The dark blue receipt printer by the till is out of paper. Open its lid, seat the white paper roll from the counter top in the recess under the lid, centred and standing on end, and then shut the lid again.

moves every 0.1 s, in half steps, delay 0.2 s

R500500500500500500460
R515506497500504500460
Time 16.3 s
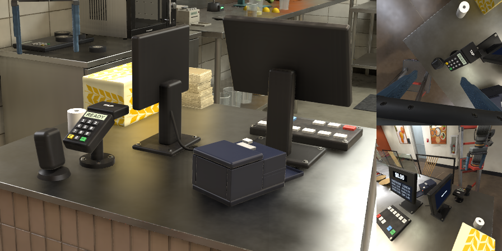C518 R412577643500600499597500525128e367486550

R541514493500510500460
R569524489503518499500
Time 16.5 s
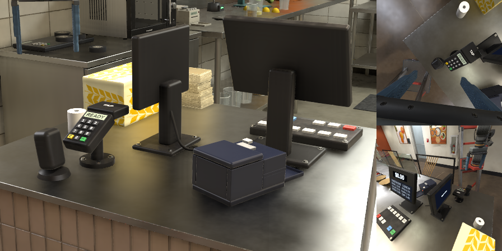C518 R413577643500600500597500525128e367486550

R591530486504524498500
R604534484504526498460
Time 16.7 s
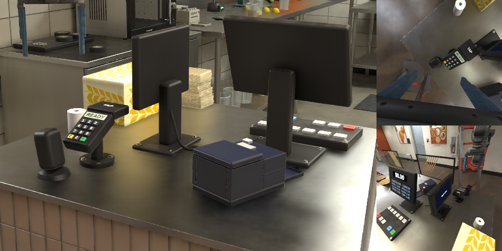C518 R418579642500600500598500520124e368486551

R607536483504528498476
R608536481504528498500
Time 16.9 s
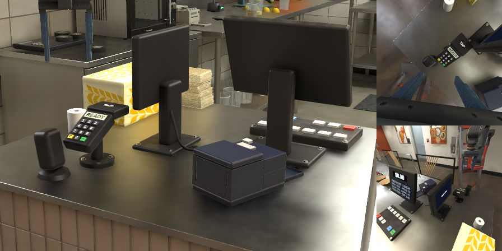C518 R428582641501600501599499511081e371487552

R608536481504528498500
R608536484504528498500
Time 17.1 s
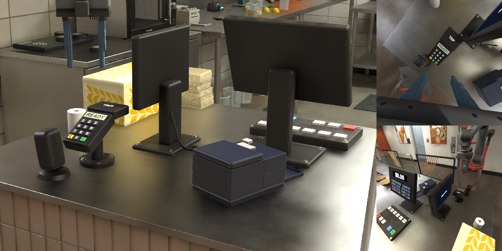C518 R439586639501600502600499500068e376489554

R607536483504528498500
R607536483504528498500
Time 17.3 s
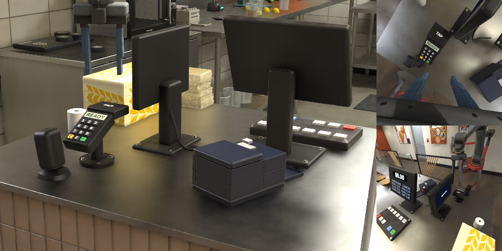C518 R451590637501600503600499490068e382491556

R608536481504528498500
R608536481502528497500
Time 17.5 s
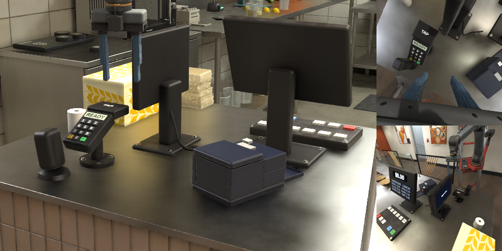C518 R459593635502600504598499483068e387494558

R607536483502526497500
R608536484504528498500
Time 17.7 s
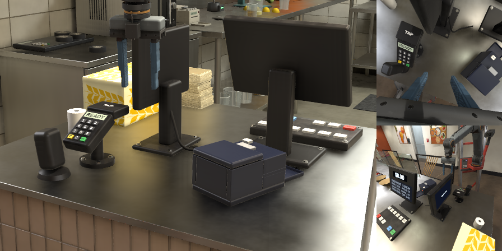C518 R471596633503600505596499472068e394497560

R608534481504528498500
R608536481504528498500
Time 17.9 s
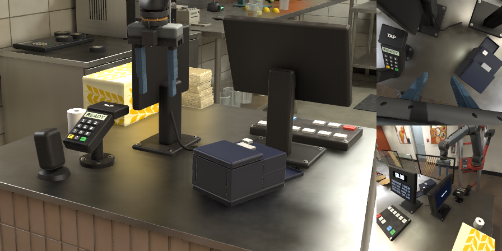C518 R482600631504600506593499463068e401502562

R607536483504528498500
R607536483504528498500
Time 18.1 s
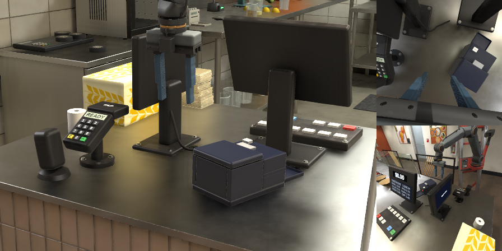C518 R496605629505600506587499451068e408507563

R607536483505526496500
R607536483505526496500
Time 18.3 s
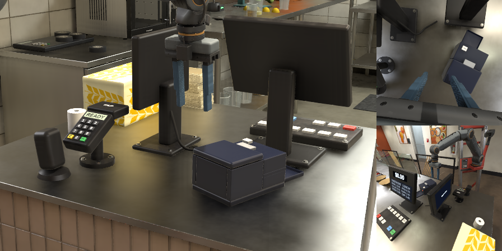C518 R508609627506600507582500442068e416513564

R605536482504528498500
R592530484502524497500
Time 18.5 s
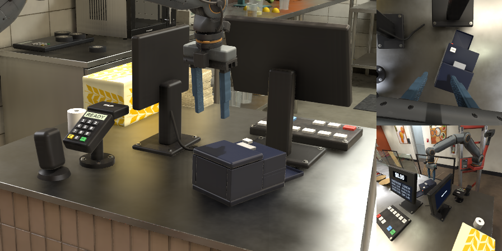C518 R519613625507599508576500435068e423521565

R571524488502518497500
R542512494501512498500
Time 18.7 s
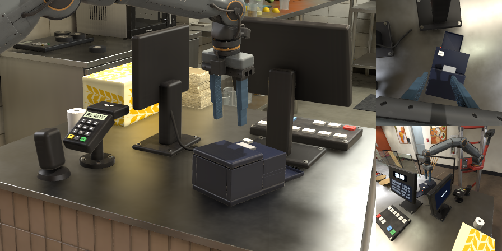C518 R530617623508599508569500427068e430530566

R519506499
R503500502501500498500
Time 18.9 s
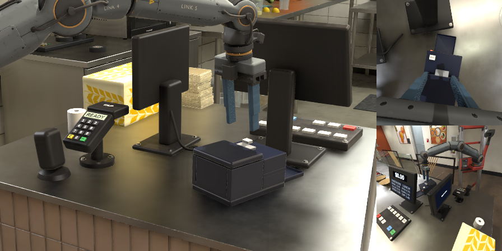C518 R535618622509599508565500424068e436539566

hold
hold
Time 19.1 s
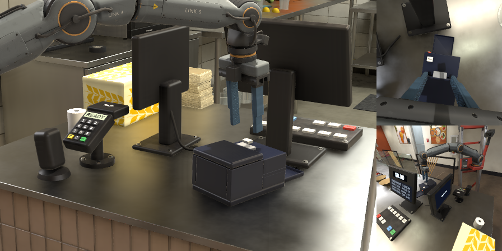C518 R537619622509599508563500423068e437542567

R500502500
R501520498
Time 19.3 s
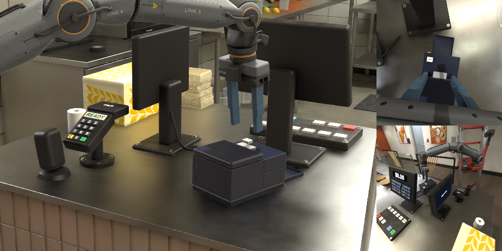C518 R538619622510599509564500423068e437542567

R503540499
R504550500
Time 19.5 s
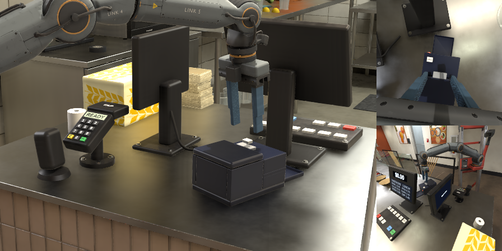C518 R538620622510599509564500423068e437542567

R505548503
R505544503
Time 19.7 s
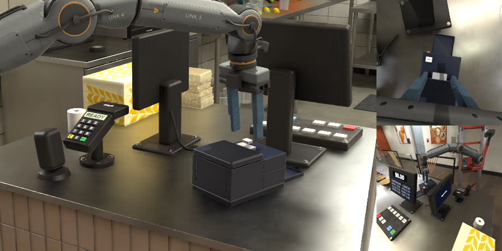C518 R538625622510599508564500423068e438543567

R505536503
R502518501
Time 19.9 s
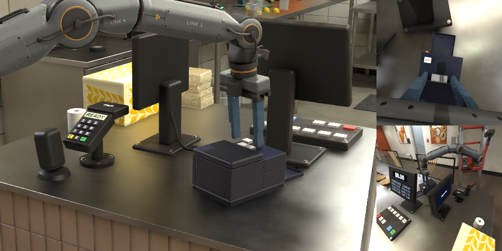C518 R539630622510599508564500423068e438545567

hold
hold
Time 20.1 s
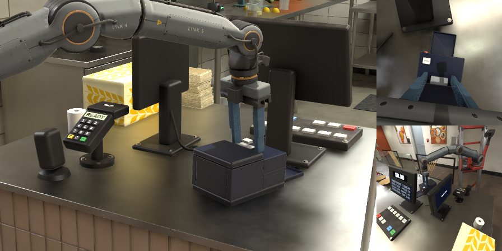C518 R539633622510599508564500423068e439547568

R500500500500500500497
hold
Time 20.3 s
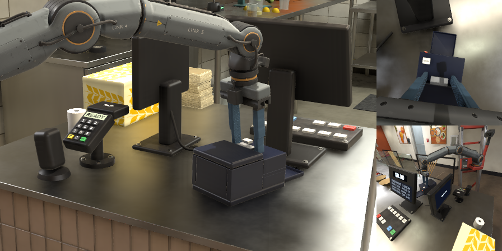C518 R539633622510599509564500423068e439547568

hold
R500500500
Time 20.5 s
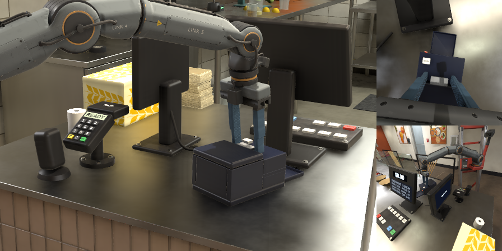C518 R539633622510599509564500423068e439547568

R500500500500500500497
hold
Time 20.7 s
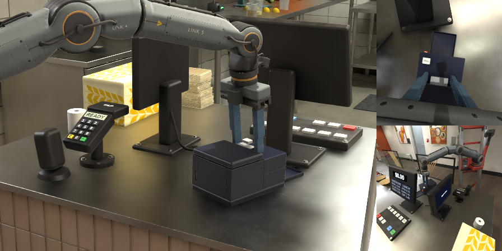C518 R539633622510599508564500423065e439547568

R500500500500500500497
hold
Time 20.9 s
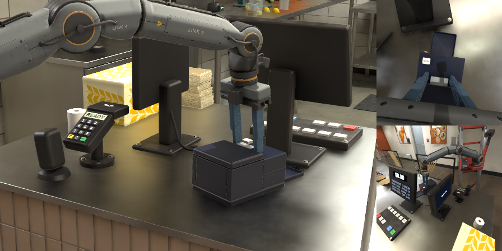C518 R539633622510599508564500423062e439547568

R500500500500500500497
hold
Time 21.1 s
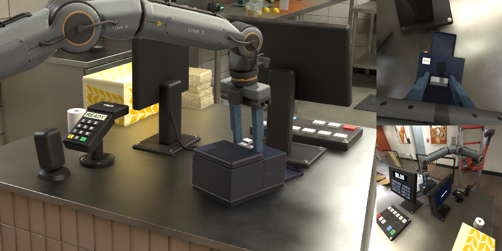C518 R539634622510599508564500423059e439547568

R500500500500500500497
hold
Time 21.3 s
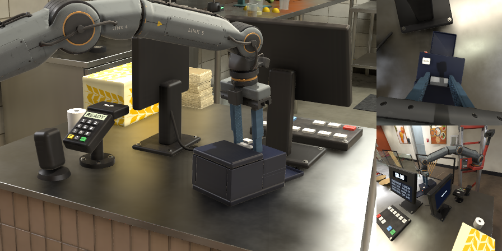C518 R539634622510599508564500423056e439547568

R500498500500500500497
hold
